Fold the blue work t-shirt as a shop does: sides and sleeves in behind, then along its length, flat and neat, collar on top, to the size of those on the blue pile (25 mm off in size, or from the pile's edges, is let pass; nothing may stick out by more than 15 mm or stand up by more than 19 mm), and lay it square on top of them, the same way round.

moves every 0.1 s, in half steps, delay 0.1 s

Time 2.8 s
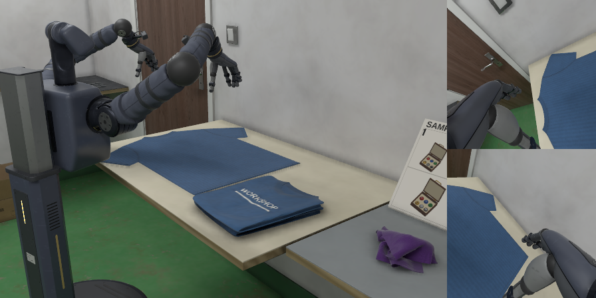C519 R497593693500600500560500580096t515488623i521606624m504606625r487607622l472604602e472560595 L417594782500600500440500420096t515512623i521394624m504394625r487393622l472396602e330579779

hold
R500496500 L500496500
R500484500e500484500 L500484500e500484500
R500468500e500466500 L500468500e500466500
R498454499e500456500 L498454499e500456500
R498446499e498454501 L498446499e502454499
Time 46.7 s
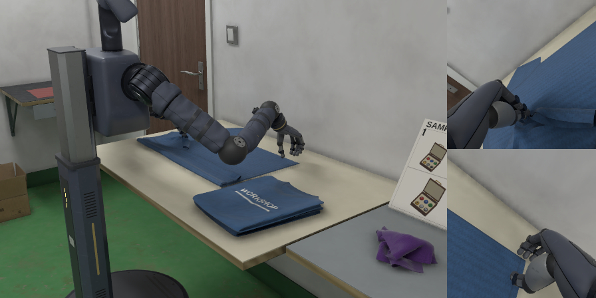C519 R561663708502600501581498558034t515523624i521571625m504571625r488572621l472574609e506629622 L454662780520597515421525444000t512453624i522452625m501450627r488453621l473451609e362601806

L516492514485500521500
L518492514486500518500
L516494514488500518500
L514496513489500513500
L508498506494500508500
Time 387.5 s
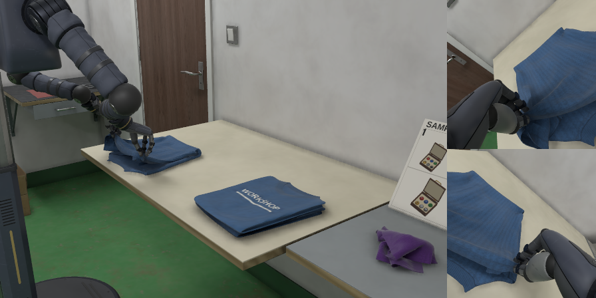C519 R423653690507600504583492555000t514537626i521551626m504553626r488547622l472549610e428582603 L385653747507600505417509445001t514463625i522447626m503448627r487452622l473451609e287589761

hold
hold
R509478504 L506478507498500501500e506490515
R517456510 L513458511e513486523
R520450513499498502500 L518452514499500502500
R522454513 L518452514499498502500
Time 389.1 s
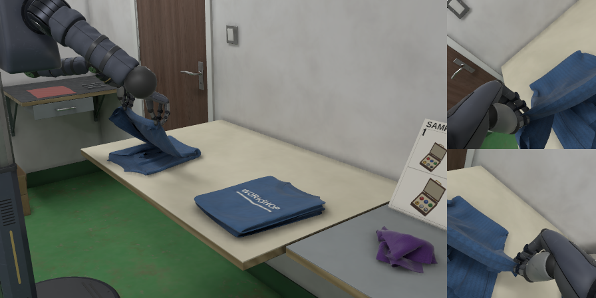C519 R439624701504600503582495557000t514537626i521551626m504553626r488547622l472549610e440570607 L399624758504600502418505443001t514463625i522447626m503448627r487452622l473451609e301584771

R529472521 L526470518
R529472521501500502500 L526472520
R528474519 L526476520498498501500e528490513
R526476518500498500500 L526476518
R524478518 L523478516
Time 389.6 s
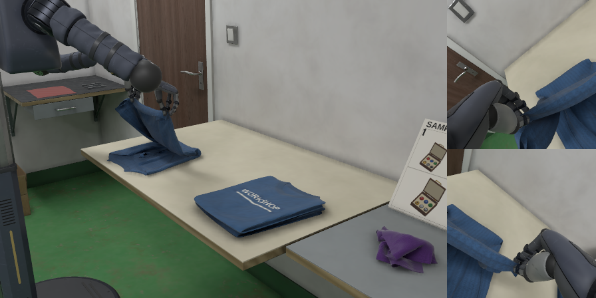C519 R447617706503600503581496558000t514537626i521551626m504553626r488547622l472549610e443567611 L406617763503600501419503442001t514463625i522447626m503448627r487452622l473451609e308582774

R524480518500500500500 L523480516
R521484515e512484513 L521482515
R520484513e511484511 L521484515
R520486513 L518486514
R518486514 L518486512
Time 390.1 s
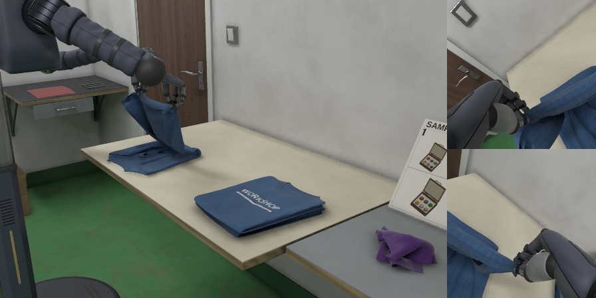C519 R453612711503600502581496558000t514537626i521551626m504553626r488547622l472549610e446564615 L412612767503600501419504442001t514463625i522447626m503448627r487452622l473451609e314580775

R518488512 L518490512
R515490510 L515492510
L508494506
hold
hold
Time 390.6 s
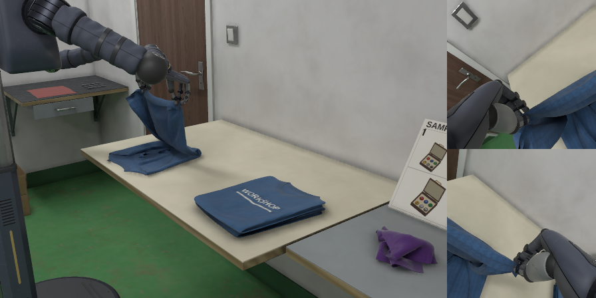C519 R456610713503600502581496558000t514537626i521551626m504553626r488547622l472549610e447563617 L415611770503600501419503442001t514463625i522447626m503448627r487452622l473451609e317579776

hold
R500500500
hold
L500500500501500502500 B504500500
B514500500
B527500500
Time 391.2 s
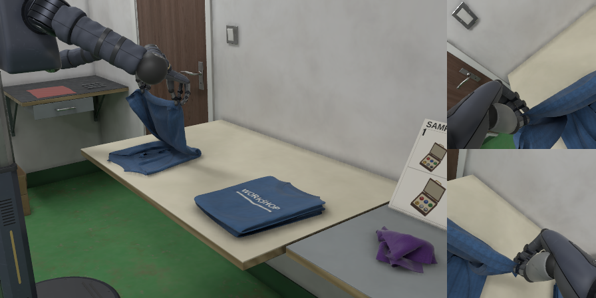C519 R456610713503600503581496558000t514537626i521551626m504553626r488547622l472549610e449563618 L416610770503600502419503442001t514463625i522447626m503448627r487452622l473451609e319579777

B539500501
B548500501
B555500501
B559500501
B560500501
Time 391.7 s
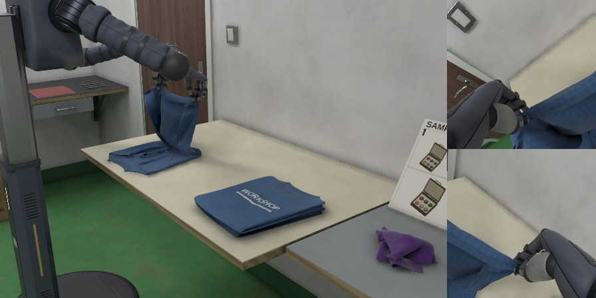C519 R477611729503600502581496558000t514537626i521551626m504553626r488547622l472549610e471563634 L437611785503600502419503442001t514463625i522447626m503448627r487452622l473451609e341579793

B557500500
B551500500
B542500500
B531500501
B519500501
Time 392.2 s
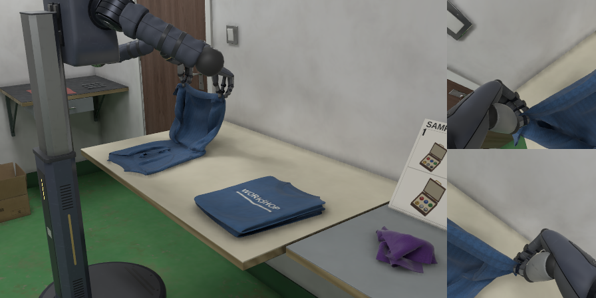C519 R501611746503600502581497558000t514537626i521551626m504553626r488547622l472549610e492563649 L460611802502600501419503442001t514463625i522447626m503448627r487452622l473451609e362579808

hold
hold
hold
hold
L503502503
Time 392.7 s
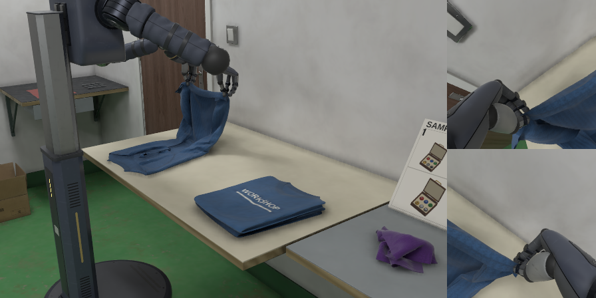C519 R501610747503600503581496559000t514537626i521551626m504553626r488547622l472549610e493563650 L461610803503600502419503442001t514463625i522447626m503448627r487452622l473451609e363579809

hold
hold
hold
hold
hold
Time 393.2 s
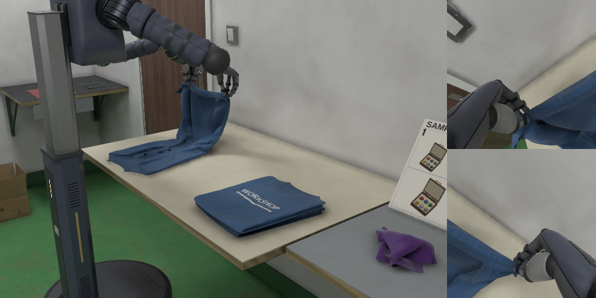C519 R502610747503600503581496559000t514537626i521551626m504553626r488547622l472549610e493563650 L461610803503600502419503442001t514463625i522447626m503448627r487452622l473451609e363579809

hold
Re502504499 Le502504501
R500498500e502508501 L500498500e503510503
Re504512501 Le505514505
Re506514500 Le506516507
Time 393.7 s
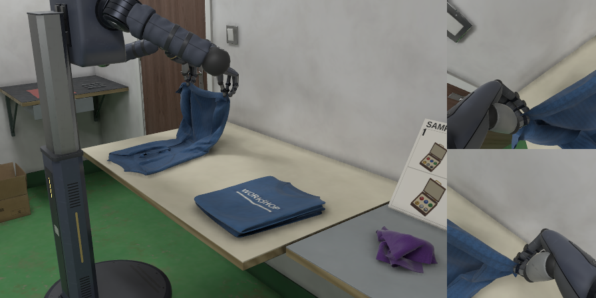C519 R502610747503600503581496558000t514537626i521551626m504553626r488547622l472549610e494564651 L461610803503600502419503442001t514463625i522447626m503448627r487452622l473451609e364581810

Re507516502 Le508520506
Re507518502 Le510522506
Re507522504 Le510524508
Re507524504 Le513526509
Re507524504 Le513528509
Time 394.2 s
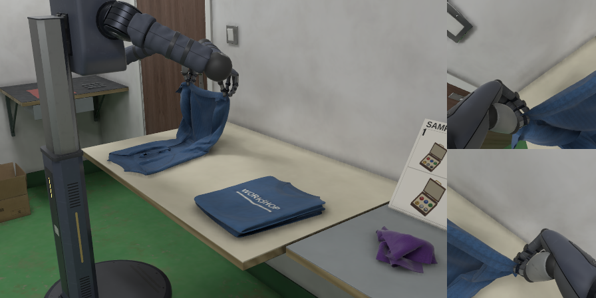C519 R502610747503600503581496558000t514537626i521551626m504553626r488547622l472549610e496570651 L461611803503600502419503442001t514463625i522447626m503448627r487452622l473451609e366588812

Re507522504 Le515528508
Re508522506 Le515528508
R500498500e508524506 Le517526508
Re508524506 Le517526508
Re508524506 Le517526508
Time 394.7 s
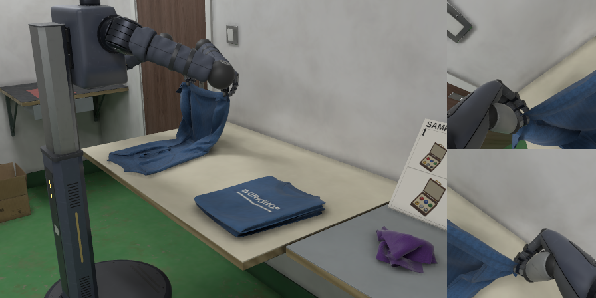C519 R502610747503600503581496558000t514537626i521551626m504553626r488547622l472549610e498577653 L461610803503600502419503442001t514463625i522447626m503448627r487452622l473451609e370595814

Re506524507 Le516526506
R500500500e506520507 Le516522504
Re506516507 Le514518505
Re504516505 Le512516505
Re504512505 L500500500e509512504
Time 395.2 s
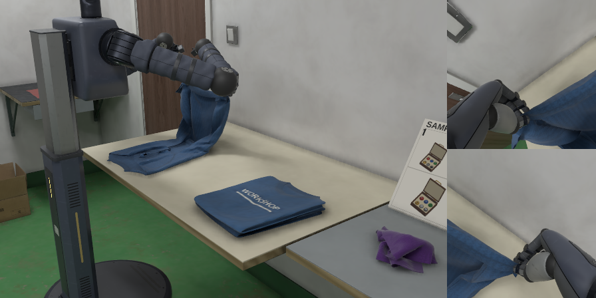C519 R502610747503600502581496559000t514537626i521551626m504553626r488547622l472549610e499582654 L461610803503600502419503442001t514463625i522447626m503448627r487452622l473451609e374601815

R498502501 Le505510503
hold
hold
hold
hold
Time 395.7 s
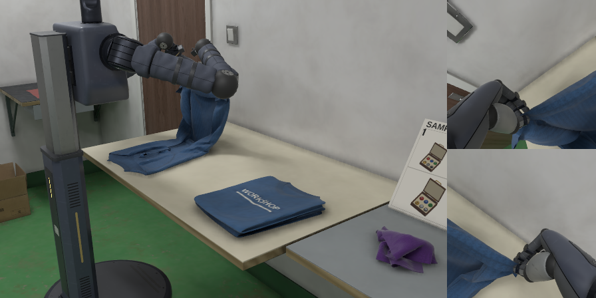C519 R502610747503600503581496559000t514537626i521551626m504553626r488547622l472549610e500583655 L461610803503600502419503442001t514463625i522447626m503448627r487452622l473451609e375602816

hold
R512512507 L510514508
R525524516 L523526516
R528530519 L530530519
R528532519 L528530519
R526530520 L526530518501500498500
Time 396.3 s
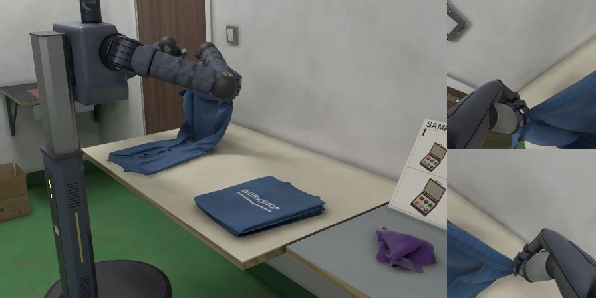C519 R507615750503600502581496559000t514537626i521551626m504553626r488547622l472549610e499585656 L466616807502600501419503442001t514463625i522447626m503448627r487452622l473451609e376604814

R524528518 L526530518
R526530518501500498500 L526530518
R526532518 L526532518
R523532516 L525532516502500499500
R523532516 L523532516501500498500
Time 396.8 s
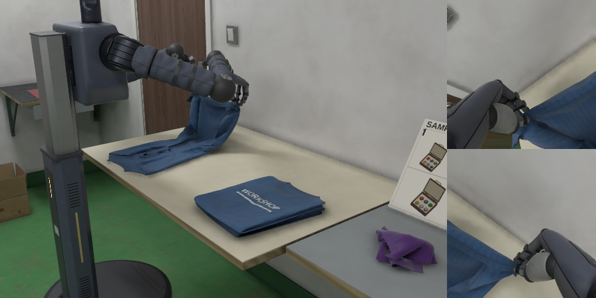C519 R514624756504600503581496559000t514537626i521551626m504553626r488547622l472549610e498589660 L474624812503600502419504442001t514463625i522447626m503448627r487452622l473451609e378606812

R523532516501502498500 L521532517501500498500
R523532516 L521532517501500498500
R523534516501500498500 L523534516503500497500
R523536515 L523536516
R523536515503500497500 L523536515501500498500
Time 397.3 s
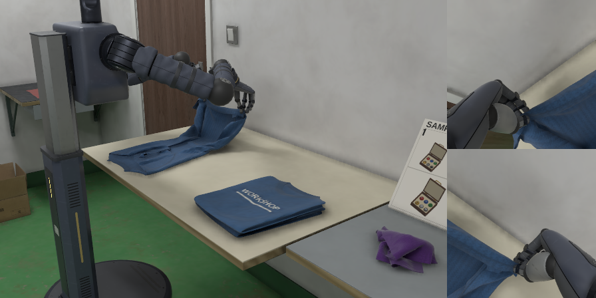C519 R521633760505600503581494558000t514537626i521551626m504553626r488547622l472549610e496592663 L480634817505600504419506442001t514463625i522447626m503448627r487452622l473451609e380608810

R523536515 L523536515501500496500
R521538515503500497500e497508513 L521536515503500495500
R519536516 L518536514
R518534514501500498500 L518536514501500498500
R518536512501500498500 L518536514501500498500
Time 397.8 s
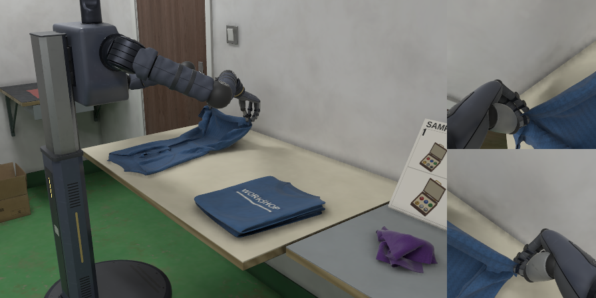C519 R527644765507600505581491558000t514537626i521551626m504553626r488547622l472549610e494595667 L486644821507600505419509442001t514463625i522447626m503448627r487452622l473451609e383610807

R518536512503500495500 L518536512503500497500
R518534512 L518534512
R516536512501500498500 L516534512501500498500e511500493
R516536512501500498500 L516534512501500496500e511500493
R515534510503500497500 L515534510e512504491
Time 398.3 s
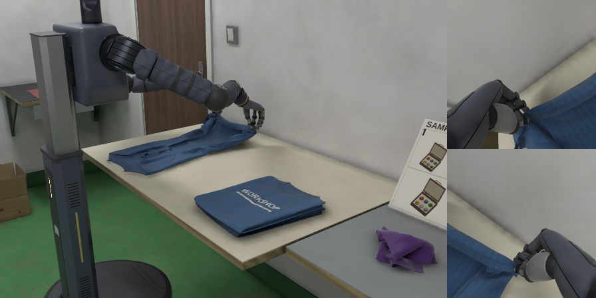C519 R531654768509599507581488558000t514537626i521551626m504553626r488547622l472549610e492599672 L491654825509599507419512442001t514463625i522447626m503448627r487452622l473451609e386611804

R515532510 L513534509501500498500e513506488
R512532507 L513530509e513504488
R510528508 L510528508502498499500e514502490
R510526506 L508526508
R508522506 L508522506
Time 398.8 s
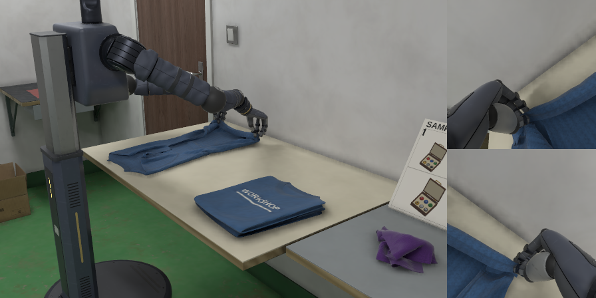C519 R535662771510599508581487558000t514537626i521551626m504553626r488547622l472549610e489601676 L495663827511599508420513442001t514463625i522447626m503448627r487452622l473451609e390612801

R505520505501500498500 L507520504
R505518505 L507518504
R505516505 L505518503
R505514503 L502514501
R502512499 L501508502
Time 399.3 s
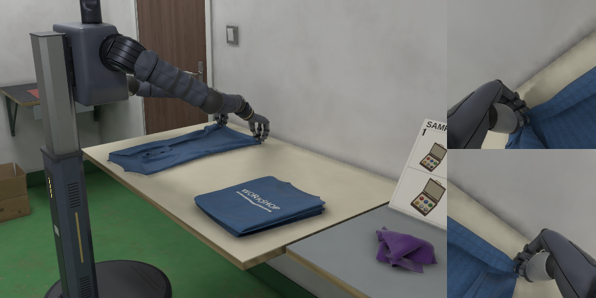C519 R537667772511599509580486558000t514537626i521551626m504553626r488547622l472549610e487603679 L497668828511599508420513442001t514463625i522446626m503448627r487452622l473451609e393612799

hold
hold
hold
hold
R500502500500500500500
hold
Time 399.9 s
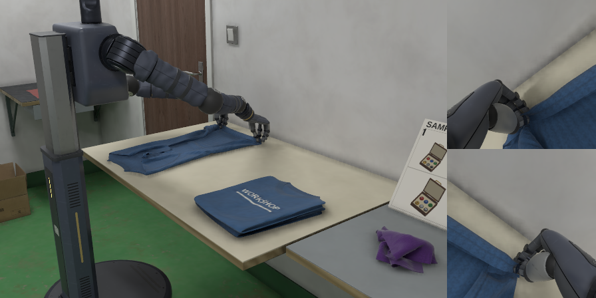C519 R537667772512599509580485558000t514537626i521551626m504553626r488547622l472549610e487603679 L496668828511599508420514442001t514463625i522446626m503448627r487452622l473451609e393612799

R502504499
hold
hold
R500500500
hold
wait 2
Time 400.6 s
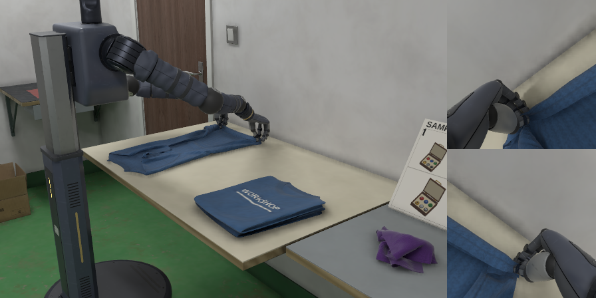C519 R537667772511599509580486558000t514537626i521551626m504553626r488547622l472549610e487603679 L497668828511599508420513442001t514463625i522446626m503448627r487452622l473451609e393612799

L500502500
R500500500
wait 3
R500504500t503524491r500501500 Lt503478492i498511496
R500508500t502515495i499495498m500498498r500506500l499505500 Lt502487495i499505498m501503497r500495500l499495500
R500510500498500501500t501502498i500507501m500506499r500512500l499514501 Lt501499498i499496499m501494498r500490500l499490500
Rt501494499i500512500m500510500r500515500l500514500 Lt501507499i500488500m501489498r500486500l498485500
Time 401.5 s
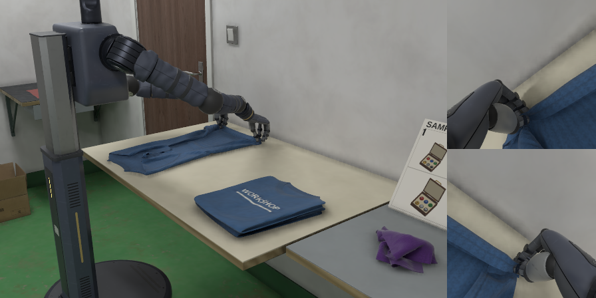C519 R537668772511599508580486558001t514537625i521552626m504554626r488552622l471554610e487603680 L496669828511599508420513442002t514462625i521445626m503446626r487448622l472447609e393612799

Rt501493499i500513499m500510499 Lt501508500i500490500m501489499r500491500l500488500
R500506500t501492499i500512498r500507500l501505499 Lt501509501i500493500r500492500l501493500
Rt501493500i500506499m500502500l501503499 Lt501504500i500499499m500497500r500496500l501497500
Rt501493500i500501500 Li500501500
Ri500497500 Lt500501500m500501500l500499500
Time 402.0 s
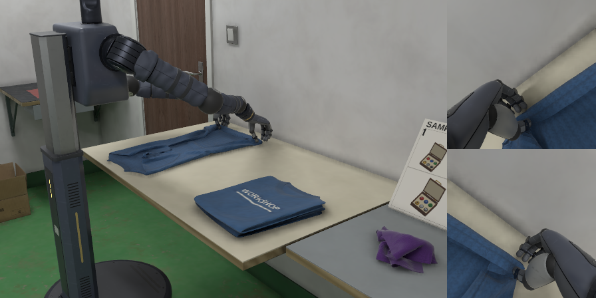C519 R537668772511599508580486558019t515531623i521566625m504564626r487564622l473565609e487603680 L497669828511599508420513442019t515470624i521436625m504436625r487436622l472435609e393612799

hold
Rt500496501
L502498499
R498500501t500497502 L500496500t500499500
R498494501 L500492500
R498488499499500502500 L499488498
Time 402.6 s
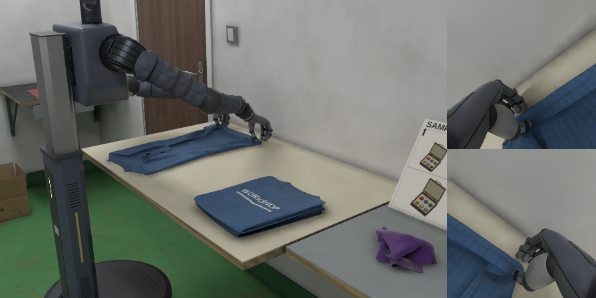C519 R537668772511599508580486558020t515529624i521563625m504563626r487564622l473565609e487603680 L497668828511599508420513442019t515471624i521437626m504437625r487436622l472434609e392612799

R498482499 L501480496498502501500
R496478501t500501500 L500476494
R496478501498502501500t500503500 L500478494
R496482499 L500482492
R492488500 L502486491
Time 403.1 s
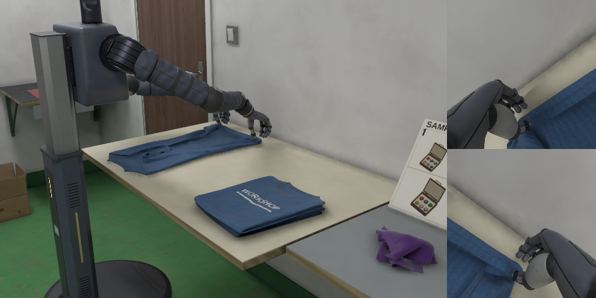C519 R536663772510599506581488557020t515528625i521563625m504563626r487564622l473565609e489601679 L497663827510599507419513443018t515470624i521437626m504437625r487436622l472434609e392611801

R492492500501500502500 L501490487499500502500
R490494501 L502492483
R488496501498500501500 L505494480
R484496502 L504496476
R483496505 L503496474
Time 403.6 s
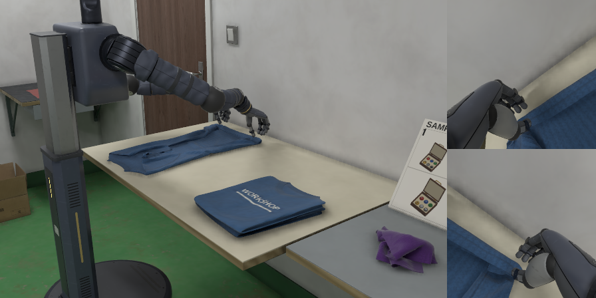C519 R533661772509599506581489557019t515530625i521563625m504563626r487564622l473565609e489601678 L497661823509599507419512442018t515470624i521437626m504437625r487436622l472434609e392612800

R482498503501500502500 L505496472498500501500
R482498503 L503498474
L502500485
hold
R500500500
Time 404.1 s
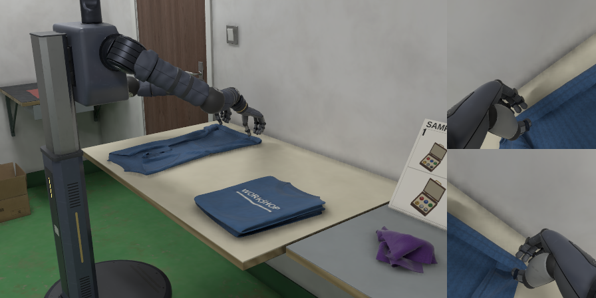C519 R530660773508599506581490557019t515530625i521563625m504563626r487564622l473565609e489602678 L498660817509599506419511442018t515470624i521437626m504437625r487436622l472434609e393613798

hold
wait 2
L498498501
hold
hold
R484500496499494502500 L491502488499506502500
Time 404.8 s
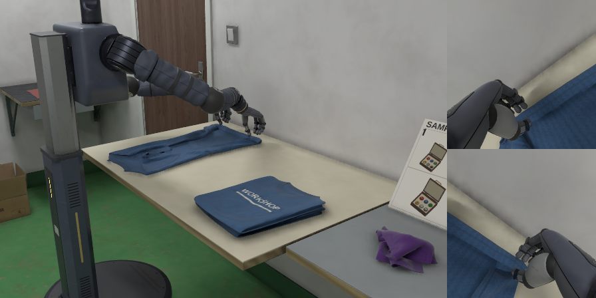C519 R530661773508599506581490558019t515530625i521563625m504563626r487564622l473565609e489602677 L498660817509599506419511442018t515470624i521437626m504437625r487436622l472434609e393613798

R471500491497488503500 L483506478499512504500
R468502488497486503500 L482508474499514504500
R470504489497486503500 L485506475497512505500
R473506491497486505500e506496486 L485508477497512505500
R475508492497486505500e507494488 L489510482497514505500
